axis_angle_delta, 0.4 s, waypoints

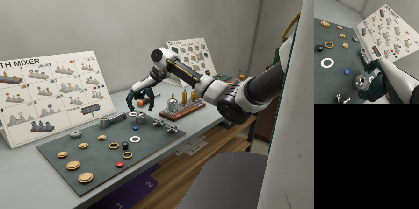R 552 -427 74, 0 0 -100, 88 47 0, 57, tips 15 11 124, 24 82 125, 6 83 125, -10 40 66, -22 39 60. Base. Camera 79 219 434, 48 -78 -39, -85 -53 2

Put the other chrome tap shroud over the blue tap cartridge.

position: 0.0 0.0 -3.6; rotation: 0.27 -0.95 0.16 0.1; gripper: 5.7; thumb: 0.0 -0.1 0.0; index: 0.0 0.0 0.0; middle: 0.0 0.0 0.0; ring: 0.0 0.0 0.0; little: 0.0 0.0 -0.1
